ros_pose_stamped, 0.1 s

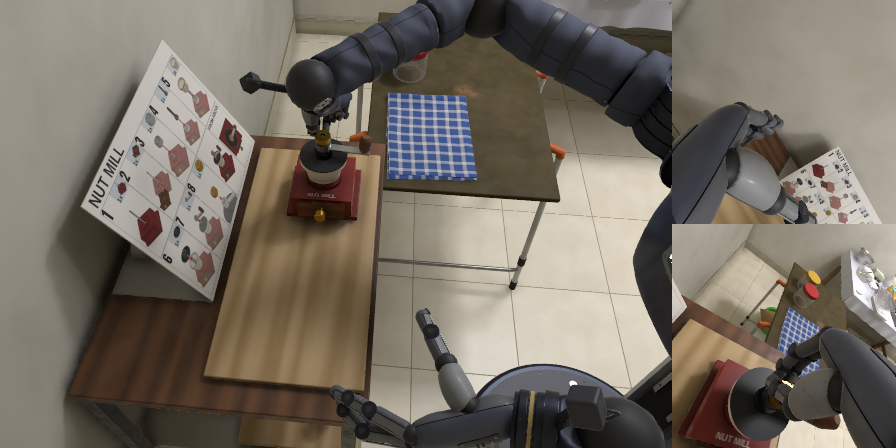R 581 -427 187, 1 0 -100, -27 -96 0, 0, tips 27 47 119, 23 56 124, 7 61 125, -10 43 56, -22 41 51. L 536 98 362, 54 -84 -9, -79 -54 29, 96, tips 15 12 123, 21 -106 124, 4 -106 125, -13 -107 122, -28 -104 102. Base. Camera 598 330 900, -4 -60 -80, -100 7 -1
right_pose: {position: {x: 0.5806, y: -0.4269, z: 0.1866}, orientation: {x: 0.991, y: -0.134, z: 0.003, w: 0.002}}
right_gripper: {position: 0.0000}
right_thumb: {thumb_x: 0.0274, thumb_y: 0.0472, thumb_z: 0.1191}
right_index: {index_x: 0.0233, index_y: 0.0564, index_z: 0.1236}
right_middle: {middle_x: 0.0065, middle_y: 0.0609, middle_z: 0.1252}
right_ring: {ring_x: -0.0103, ring_y: 0.0433, ring_z: 0.0559}
right_little: {little_x: -0.0219, little_y: 0.0414, little_z: 0.0506}
left_pose: {position: {x: 0.5359, y: 0.0980, z: 0.3620}, orientation: {x: 0.692, y: -0.256, z: 0.539, w: 0.406}}
left_gripper: {position: 0.0960}
left_thumb: {thumb_x: 0.0150, thumb_y: 0.0120, thumb_z: 0.1231}
left_index: {index_x: 0.0211, index_y: -0.1057, index_z: 0.1242}
left_middle: {middle_x: 0.0040, middle_y: -0.1062, middle_z: 0.1253}
left_ring: {ring_x: -0.0126, ring_y: -0.1069, ring_z: 0.1215}
left_little: {little_x: -0.0282, little_y: -0.1044, little_z: 0.1022}
base: {forward: 0.0000, left: 0.0000, turn_left: 0.000}

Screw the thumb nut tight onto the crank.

right_pose: {position: {x: 0.5791, y: -0.4232, z: 0.1878}, orientation: {x: 0.991, y: -0.132, z: 0.003, w: 0.002}}
right_thumb: {thumb_x: 0.0179, thumb_y: 0.0560, thumb_z: 0.1155}
right_index: {index_x: 0.0216, index_y: 0.0489, index_z: 0.1207}
right_middle: {middle_x: 0.0055, middle_y: 0.0469, middle_z: 0.1192}
right_ring: {ring_x: -0.0105, ring_y: 0.0435, ring_z: 0.0558}
right_little: {little_x: -0.0214, little_y: 0.0414, little_z: 0.0505}
left_pose: {position: {x: 0.5345, y: 0.1001, z: 0.3624}, orientation: {x: 0.692, y: -0.256, z: 0.540, w: 0.406}}
base: {forward: -0.0001, left: 0.0000, turn_left: 0.000}
